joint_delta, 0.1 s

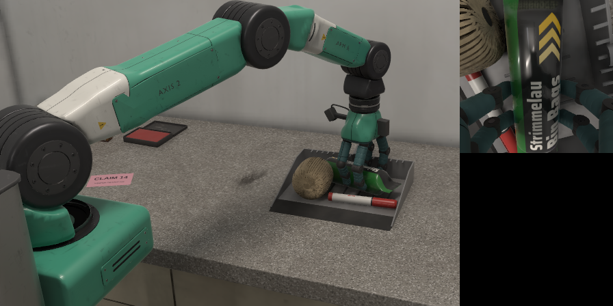R joints 25 72 45 0 63 -9, 662 -285 35, 0 0 -100, 96 -28 0, 45, tips 19 -31 146, 18 30 146, -18 30 146, -18 -31 146. Torso joints 929. Camera -531 -587 637, 82 41 -40, 42 -90 -7

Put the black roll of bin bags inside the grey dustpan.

R500499503501498499485t500510498i500486496m500485497r500515497
